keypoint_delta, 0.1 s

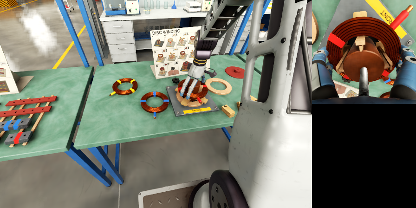R 200 445 547, 0 100 0, -64 0 -77, 126, tips 19 -83 141, 18 82 141, -18 82 141, -18 -83 141. Base. Camera 1373, 0 72 69, 100 0 0

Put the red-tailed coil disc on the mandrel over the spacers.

R500498499t498537509i501443508m501442508r501558508 B500500500
